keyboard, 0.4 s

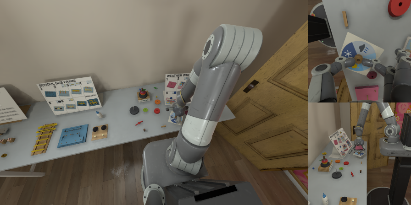R 188 782 411, 1 100 1, -6 -1 100, 16, tips 0 -24 158, 30 106 171, 0 16 160, -30 101 173. Base. Camera 1706, 0 81 58, 100 0 0

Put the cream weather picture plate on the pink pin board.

> d59 r20 w16 e33 x15 index 0 -4 2 ring 0 -1 1
